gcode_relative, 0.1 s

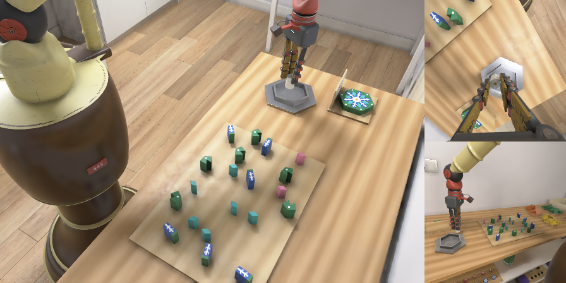R 409 589 119, 1 0 -100, -94 34 -1, 24. Camera 855 -209 773, -47 48 -74, 71 70 1

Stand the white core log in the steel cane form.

G91 G1 X-3.9 Y9.7 Z-7.0 A0.0 B0.0 C1.2 S0.0
